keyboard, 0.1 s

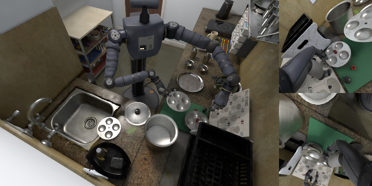R 239 865 600, 78 -1 -63, 3 100 2, 0, tips 15 42 123, 21 53 125, 4 55 123, -12 55 120, -28 52 109. L 521 841 496, -1 100 0, 55 0 84, 34, tips 15 -22 124, 24 -71 125, 6 -72 125, -10 -40 66, -22 -39 60. Base. Camera 1028, 1 81 59, 100 -1 0

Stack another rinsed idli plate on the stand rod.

L> d5 r1 w3 q1 x1
